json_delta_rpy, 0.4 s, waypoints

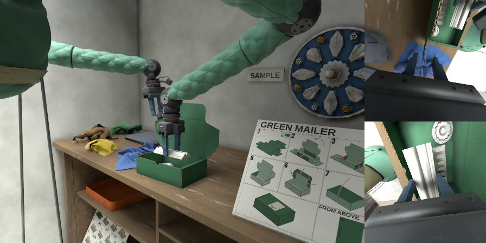R 633 -260 111, 0 0 -100, 90 -44 0, 55. L 809 -141 240, -8 -16 -98, -90 45 0, 36. Base. Camera -293 -523 379, 96 23 -15, 23 -97 1

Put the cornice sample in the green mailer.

{"right": {"position": {"x": 2.0, "y": 8.3, "z": -6.1}, "rotation": {"roll": 0.1, "pitch": -0.2, "yaw": 0.0}, "grip": 0.42}, "left": {"position": {"x": -0.4, "y": -0.4, "z": 0.3}}, "base": {"forward": -0.1, "left": -0.1, "turn_left": 0.0}}
